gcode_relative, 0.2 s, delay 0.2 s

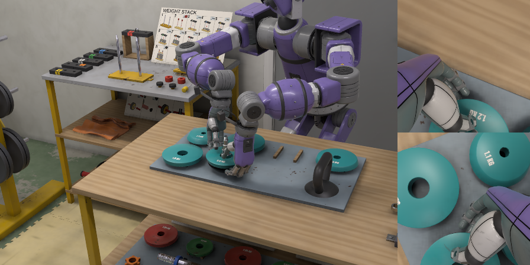R 561 76 56, 50 54 -68, -34 -60 -73, 30, tips 15 23 125, 21 70 125, 4 67 124, -12 68 120. L 605 177 57, -10 -73 -68, -23 -64 73, 32, tips 15 -23 125, 21 -71 126, 4 -68 124, -12 -68 121. Base. Camera 1576 1154 831, -60 -68 -43, -74 68 -4

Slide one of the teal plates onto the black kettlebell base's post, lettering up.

T1 G91 G1 X-3.0 Y-6.0 Z0.7 A0.0 B0.0 C0.0 S45.8
T1 M100 (middle) -0.9 2.5 0.0
T1 M100 (ring) 0.0 2.8 -0.2
T2 G91 G1 X3.2 Y6.5 Z1.2 A0.0 B0.0 C0.0 S45.3
T2 M100 (middle) 0.0 -3.2 0.6
T2 M100 (ring) 0.3 -5.5 0.5
